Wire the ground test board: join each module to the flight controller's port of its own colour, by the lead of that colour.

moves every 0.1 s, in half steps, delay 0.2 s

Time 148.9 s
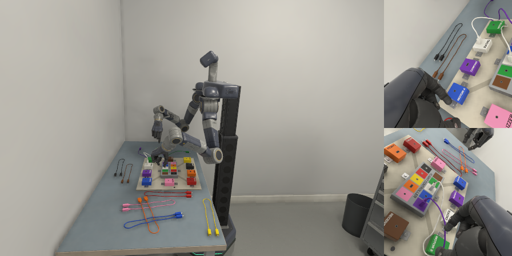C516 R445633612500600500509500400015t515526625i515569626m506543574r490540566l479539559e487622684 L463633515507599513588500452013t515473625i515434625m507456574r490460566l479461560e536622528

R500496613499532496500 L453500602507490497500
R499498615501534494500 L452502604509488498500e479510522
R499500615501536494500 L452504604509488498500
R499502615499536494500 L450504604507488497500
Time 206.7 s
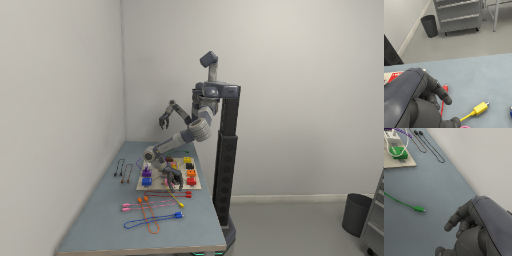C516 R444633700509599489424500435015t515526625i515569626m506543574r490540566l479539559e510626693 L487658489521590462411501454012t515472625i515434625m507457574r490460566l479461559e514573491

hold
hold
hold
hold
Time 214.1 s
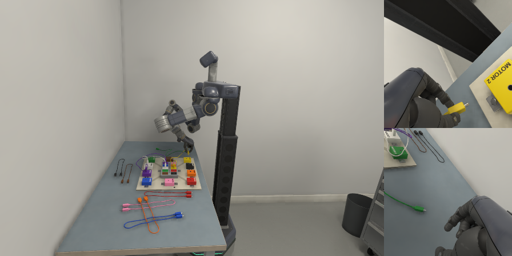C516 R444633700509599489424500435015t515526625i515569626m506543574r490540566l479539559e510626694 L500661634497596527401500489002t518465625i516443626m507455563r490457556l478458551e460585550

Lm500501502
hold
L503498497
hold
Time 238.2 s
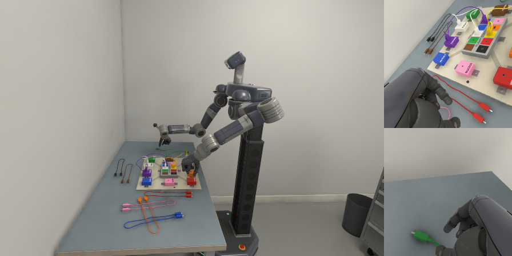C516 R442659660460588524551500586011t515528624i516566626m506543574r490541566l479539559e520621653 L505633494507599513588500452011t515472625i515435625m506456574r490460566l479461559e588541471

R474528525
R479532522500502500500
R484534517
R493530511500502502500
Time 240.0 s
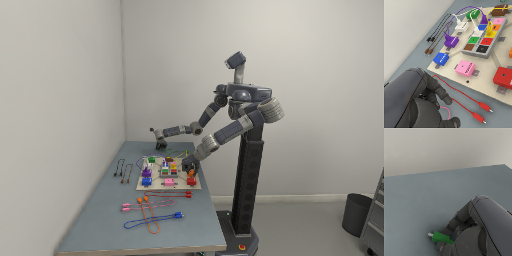C516 R434671667460588525554500584002t516534625i516559626m506543574r490541566l479539559e514617652 L505633494507599513588500452011t515472625i515435625m506456574r490460566l479461559e588541471

Rm501500497r500500497l501501497
R502492498498496498500t501514495i502484494m501500497r500500497l501501498
R501476494497488495500m500500497r500500497l501500498
R498466489495474493500t501510497i502488496m500500497r500500497l500500498
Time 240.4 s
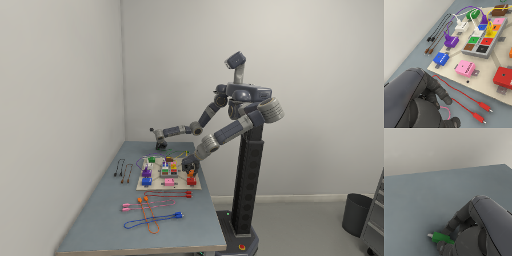C516 R434671667460588525553500585000t516535624i517557626m506543571r490541563l479540556e514617652 L505633494507599513588500452011t515472625i515435625m506456574r490460566l479461559e588541471

R496464481495458487500t500506499i501492498m500500497r500500497l500500498e520510523
R494470472496446483500m500500497l500500498e517508524
R492476470496442481500r500501498l500501498
R491482467496442481500t501508498m500501498
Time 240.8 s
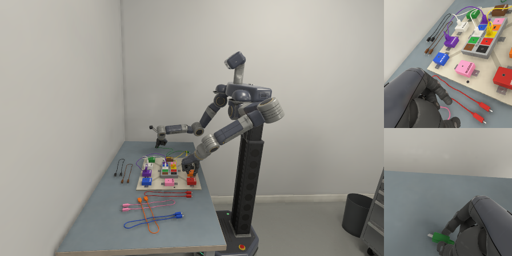C516 R433664662463592512530500595001t515534624i516557626m507543567r490541559l479540554e517619655 L505633494507599513588500452011t515472625i515435625m506456574r490460566l479461559e588541471

R489486467500440482500
R489490467502440480500
R489492465504440480500
R489492465506440481500
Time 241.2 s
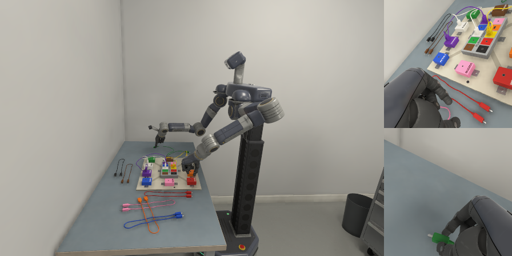C516 R431660654476597497485499599002t515533625i516557626m507544565r490541558l479541552e520621659 L505633494507599513588500452011t515472625i515435625m506456574r490460566l479461559e588541471

R489492465508442481500e489490514
R490494463510442484500e487488513
R492496463512440484500
R492498461513440487500
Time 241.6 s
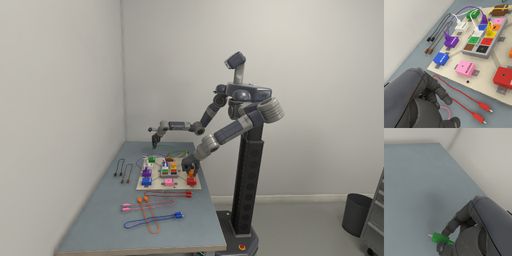C516 R429659646493600495443500582002t515533625i516557626m507545565r490541558l479541552e519619661 L505633494507599513588500452011t515472625i515435625m506456574r490460566l479461559e588541471

R493498459515440489500
R493500459517440489500
R492500461518440492500
R494502462520442494500e488488510
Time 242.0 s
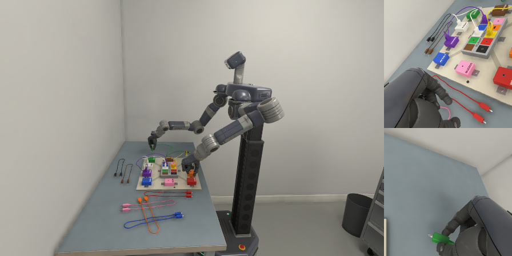C516 R428659637503600506412500548002t515533625i516557626m507545565r490541558l479541552e517618663 L505633494507599513588500452011t515472625i515435625m506456574r490460566l479461559e588541471

R494504462519442496500
R497506467517448498500
R500506473512460501500
R500506484508476502500i501493497r499501500
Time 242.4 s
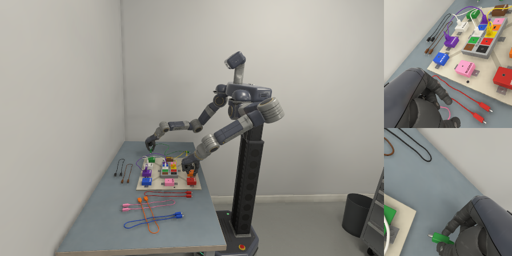C516 R426660629501597523400500505002t515533625i516557626m507545565r490541558l479541552e514615664 L505633494507599513588500452011t515472625i515435625m506456574r490460566l479461559e588541471

R501502496502490500500m500500501
Ri501493498
R502500502l500500501
hold
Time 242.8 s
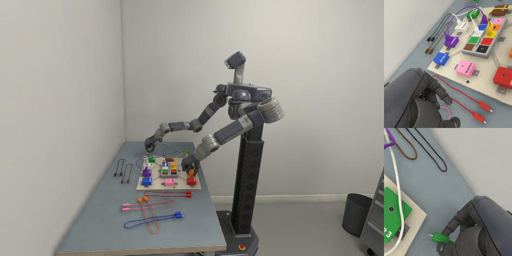C516 R425661626497596527401500489002t515534625i516557626m507545565r490542558l479541552e514615665 L505633494507599513588500452011t515472625i515435625m506456574r490460566l479461559e588541471

R502506500
R502516498
R503524497
R503526497
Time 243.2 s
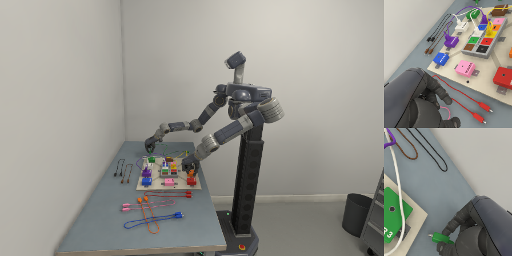C516 R425662625497596527401500489002t515534625i516558626m507545565r490542558l478541553e514615664 L505633494507599513588500452011t515472625i515435625m506456574r490460566l479461559e588541471

R503518495
R503504488504500501500
R503496484508500502500
R504492482512500503500
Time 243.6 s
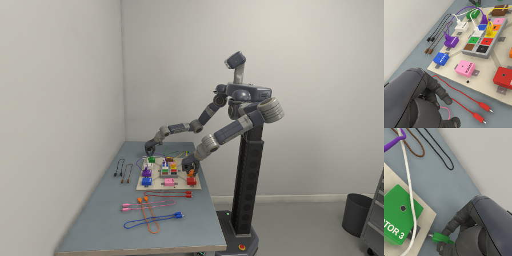C516 R425666624497596527401500489002t515534625i516558626m507545565r490542558l478541553e515616663 L505633494507599513588500452011t515472625i515435625m506456574r490460566l479461559e588541471

R504492482514500501500
R504496480512500501500
R503498486508500502500
R503498495504500501500
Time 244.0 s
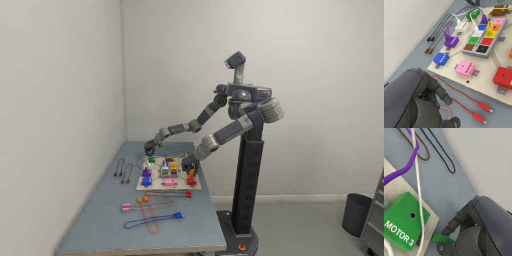C516 R426665620496593536401500489002t515534625i516558626m507545566r490542558l478541553e512614660 L505633494507599513588500452011t515472625i515435625m506456574r490460566l479461559e588541471

hold
hold
hold
hold
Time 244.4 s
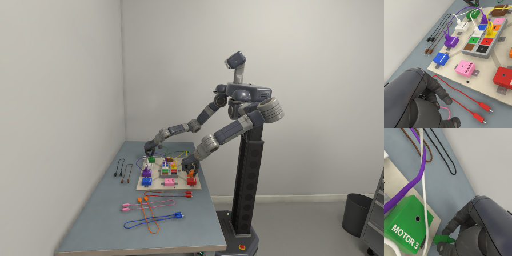C516 R426665619496592539401500490002t515534625i516558626m507545565r490542558l478541553e510614658 L505633494507599513588500452011t515472625i515435625m506456574r490460566l479461559e588541471

hold
hold
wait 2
R503484503t501509497i501492497
R503466503t501510497i501491497m500500499r500500499l500500499
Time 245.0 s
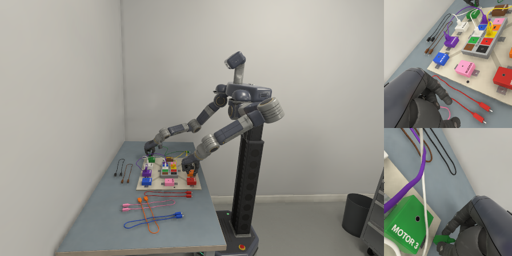C516 R426665619496592539401500489002t515534625i516558626m507545566r490542558l478541553e510614658 L505633494507599513588500452011t515472625i515435625m506456574r490460566l479461559e588541471

R505450487504500501500m500500498e480484498
R510442465510500502500
R515452440516500502500r500501499l501501499
R518470426518500502500
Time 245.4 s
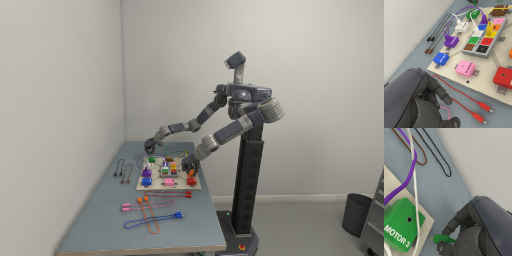C516 R426660618496592539401500490001t515534624i516558626m507545565r490542558l478541552e509612658 L505633494507599513588500452011t515472625i515435625m506456574r490460566l479461559e588541471

R516490438516500503500
R511504459510500502500m500500499r500500499
R506506483504500501500
hold
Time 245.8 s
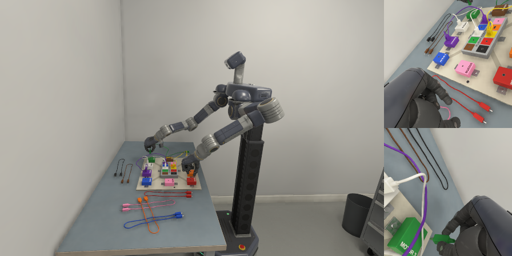C516 R430652604494586551401499489001t515534624i516558626m507545564r490543557l478542551e503608647 L505633494507599513588500452011t515472625i515435625m506456574r490460566l479461559e588541471

hold
hold
hold
hold
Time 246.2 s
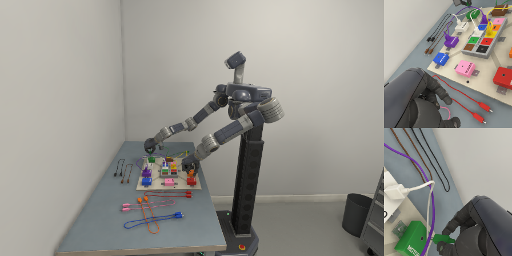C516 R430652601493585553401499489001t515534624i516558626m507545563r490543556l479542551e502607644 L505633494507599513588500452011t515472625i515435625m506456574r490460566l479461559e588541471

hold
hold
hold
hold
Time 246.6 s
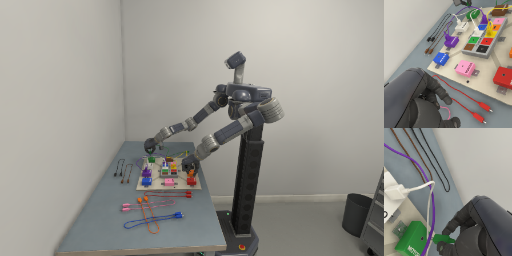C516 R430652601493585552401499489001t515534624i516558626m507545563r490543556l479542551e502607644 L505633494507599513588500452011t515472625i515435625m506456574r490460566l479461559e588541471

hold
hold
hold
hold
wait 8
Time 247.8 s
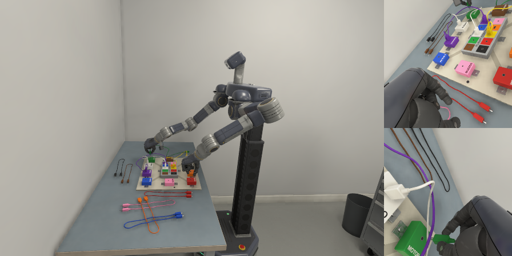C516 R430653601493585552401499489001t515534624i516558626m507545563r490543556l479542551e502607644 L505633494507599513588500452011t515472625i515435625m506456574r490460566l479461559e588541471

hold
hold
hold
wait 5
R502512498507498506500
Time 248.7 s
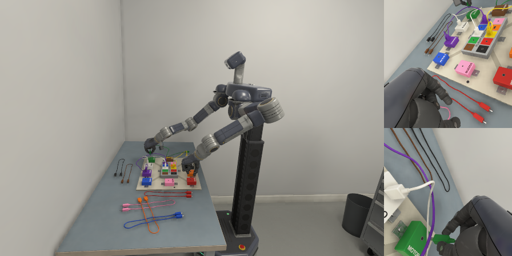C516 R430653601493585552401499489001t515534624i516558626m507545563r490543556l479542551e502607644 L505633494507599513588500452011t515472625i515435625m506456574r490460566l479461559e588541471

R501524494514498509500
R501522496511498507500
R498512502
R493506511
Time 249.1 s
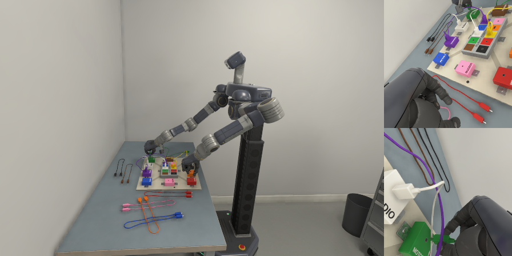C516 R430656600489581558401496488001t516534624i516558626m507545563r490543556l479542551e502607642 L505633494507599513588500452011t515472625i515435625m506456574r490460566l479461559e588541471

R489502514
R491496512
R501492506
R513488499
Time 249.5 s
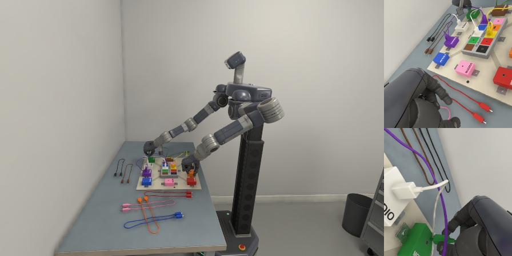C516 R428657602489581558401495487001t515534624i516558626m507545563r490543556l479542551e502607642 L505633494507599513588500452011t515472625i515435625m506456574r490460566l479461559e588541471

R522488495
R517494496
R508498500
hold
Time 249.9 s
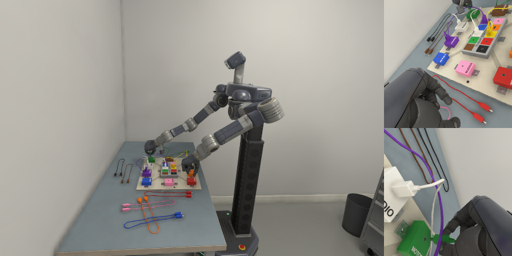C516 R430655601489581558401495487001t516534624i516558626m507545563r490543556l479542551e503608643 L505633494507599513588500452011t515472625i515435625m506456574r490460566l479461559e588541471

hold
hold
R502498502
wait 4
R504504501501500506500
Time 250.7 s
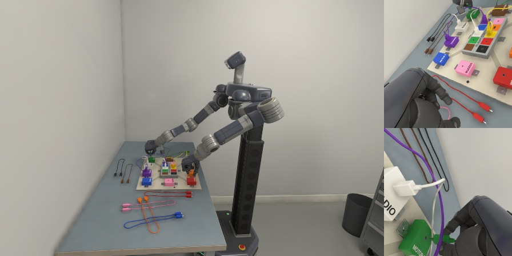C516 R431655601489581558401495488001t516534624i516558626m507545563r490543556l479542551e503608643 L505633494507599513588500452011t515472625i515435625m506456574r490460566l479461559e588541471

R504510499502498509500
R504510501503498507500
R501506504e498496502
R499506506
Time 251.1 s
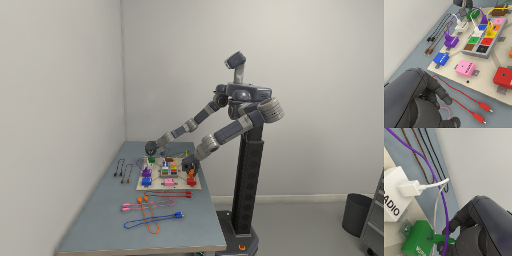C516 R431657601485579559401492487001t516534624i516558626m507545563r490543556l479542551e504609643 L505633494507599513588500452011t515472625i515435625m506456574r490460566l479461559e588541471

R499506506
R501508504
R503510503
Rt502511497i502490497
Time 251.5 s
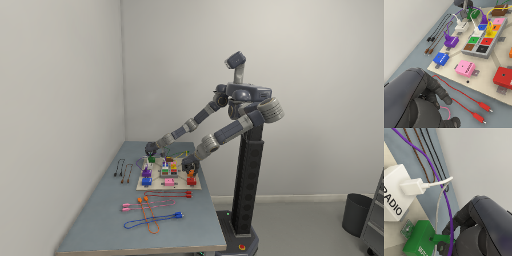C516 R430658602485579559401491487001t515534624i516558626m507545563r490543556l479542551e504608643 L505633494507599513588500452011t515472625i515435625m506456574r490460566l479461559e588541471

R503506503t501512496i502486495
Rt502513496i503484494
Rt502515495i503482493
Rt503518494i504479492
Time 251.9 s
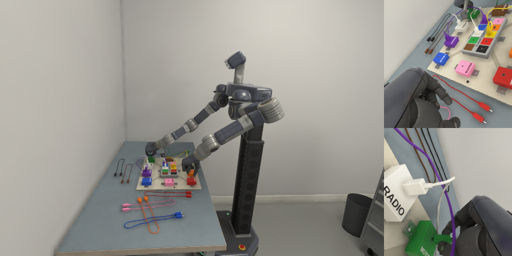C516 R430659601484579559401490487001t514535624i516558626m507545563r490543556l479542551e504609643 L505633494507599513588500452011t515472625i515435625m506456574r490460566l479461559e588541471

R505504503500500502500t503520493i504478491
R507506504499500506500
R509512504i500477490
R509516506
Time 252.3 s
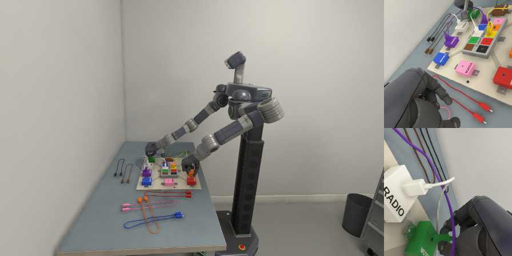C516 R430659601483579559402489486000t514536624i519557626m507545563r490543556l479542551e504609643 L505633494507599513588500452011t515472625i515435625m506456574r490460566l479461559e588541471

hold
hold
hold
hold
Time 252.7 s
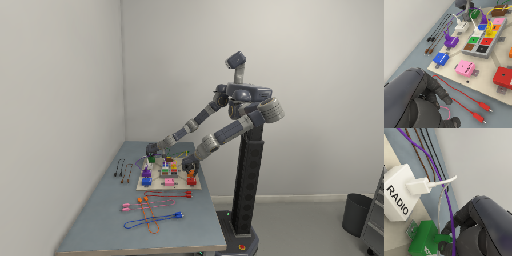C516 R431660601481579559402487486000t514536624i517557626m507545563r490543556l479542551e505610643 L505633494507599513588500452011t515472625i515435625m506456574r490460566l479461559e588541471

Rt504522491i504475489
R507508506t504523491i504474488
R507512506t504524490
R507514506i505473488
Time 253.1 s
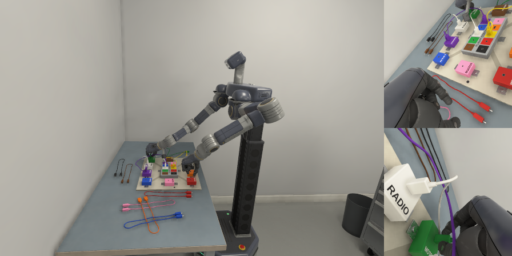C516 R431660601481579559402487486000t514536624i516557626m507545563r490543556l479542551e505610643 L505633494507599513588500452011t515472625i515435625m506456574r490460566l479461559e588541471

R507514506
hold
hold
hold
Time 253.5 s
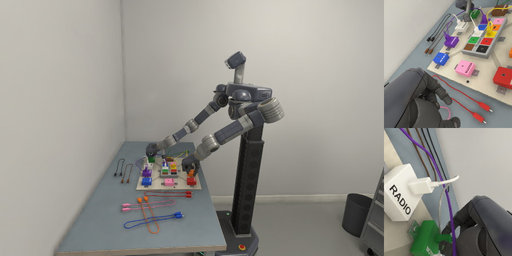C516 R431660601481579559402487486000t513537624i516558626m507545563r490543556l479542551e505610643 L505633494507599513588500452011t515472625i515435625m506456574r490460566l479461559e588541471

R503504505499500494500
R500496502500500490500
R500494502
hold
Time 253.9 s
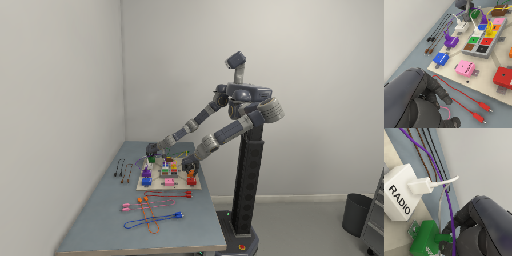C516 R431660601483579559402489486000t514536624i516558626m507545563r490543556l479542551e505610643 L505633494507599513588500452011t515472625i515435625m506456574r490460566l479461559e588541471

Rt502518494i503479492
Rt502512497i502486495r500501499l500500499
Rt502513496i502484494
Rt502516495i502481493
